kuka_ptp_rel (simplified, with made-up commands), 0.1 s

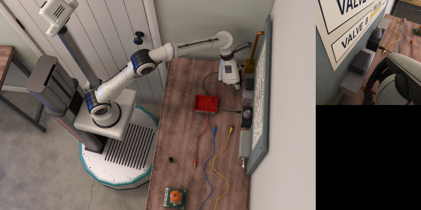R joints -36 47 58 -58 89 108, 735 349 79, 30 25 -92, 16 -97 -21, 0, tips 23 52 155, 26 79 157, 9 64 89, -15 61 79, -31 59 72. Torso joints 458. Base. Camera 727 -517 1739, -21 34 -92, 95 29 -11

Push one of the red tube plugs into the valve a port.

PTP_REL {A1 0.09, A2 0.48, A3 -0.86, A4 -0.09, A5 0.35, A6 -0.42}
GRIP(0.4)
